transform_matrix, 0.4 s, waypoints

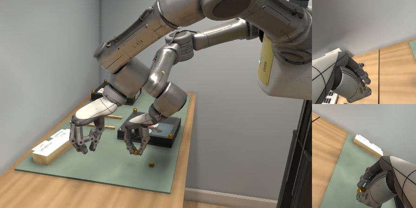R 528 216 104, -1 0 -100, 94 -34 -1, 10, tips 16 37 134, 26 62 135, 6 64 135, -11 46 60. L 623 420 209, 0 0 -100, -87 -49 0, 5, tips 17 -40 135, 26 -61 135, 6 -61 136, -11 -43 71. Base. Camera 353 1172 635, 12 -93 -35, -99 -15 6
right matrix: 0.343 0.939 -0.005 0.528 0.939 -0.343 0.000 0.216 -0.002 -0.005 -1.000 0.104; gripper: 0.010; thumb: 0.016 0.037 0.134; index: 0.026 0.062 0.135; middle: 0.006 0.064 0.135; ring: -0.011 0.046 0.060
left matrix: 0.490 -0.872 0.005 0.623 -0.872 -0.490 0.002 0.420 0.001 -0.005 -1.000 0.209; gripper: 0.005; thumb: 0.017 -0.040 0.135; index: 0.026 -0.061 0.135; middle: 0.006 -0.061 0.136; ring: -0.011 -0.043 0.071
base: 0.000 0.000 0.000

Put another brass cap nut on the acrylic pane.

right matrix: 0.343 0.939 -0.005 0.527 0.939 -0.343 0.000 0.217 -0.002 -0.005 -1.000 0.104; gripper: 0.000; thumb: 0.016 0.050 0.130; index: 0.025 0.057 0.133; middle: 0.006 0.056 0.132
left matrix: 0.490 -0.872 0.005 0.622 -0.872 -0.490 0.002 0.421 0.001 -0.005 -1.000 0.210; gripper: 0.006; index: 0.026 -0.062 0.135; middle: 0.007 -0.062 0.136; ring: -0.011 -0.043 0.072
base: 0.011 -0.009 -0.071
